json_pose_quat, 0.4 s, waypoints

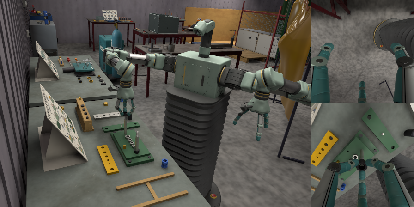R 467 -206 164, -1 -1 -100, -97 26 1, 22, tips 0 -18 146, 15 9 147, -18 10 146. L 290 403 228, 0 0 -100, 0 -100 0, 142, tips 0 82 147, 71 -41 147, -71 -41 147. Base. Camera 1349 572 753, -76 -51 -41, -58 81 7
{"right": {"position": [0.467, -0.206, 0.164], "rotation": [0.008, 0.608, -0.794, 0.001], "gripper": 0.022, "thumb": [0.000, -0.018, 0.146], "index": [0.015, 0.009, 0.147], "middle": [-0.018, 0.010, 0.146]}, "left": {"position": [0.290, 0.403, 0.228], "rotation": [0.002, 1.000, 0.001, 0.001], "gripper": 0.142, "thumb": [0.000, 0.082, 0.147], "index": [0.071, -0.041, 0.147], "middle": [-0.071, -0.041, 0.147]}, "base": [0.000, 0.000, 0.000]}

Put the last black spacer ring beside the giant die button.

{"right": {"position": [0.466, -0.206, 0.113], "rotation": [0.010, 0.608, -0.794, 0.002], "gripper": 0.007, "thumb": [0.000, -0.011, 0.143], "index": [0.006, 0.004, 0.142], "middle": [-0.007, 0.005, 0.142]}, "left": {"rotation": [0.001, 1.000, 0.001, 0.000]}}
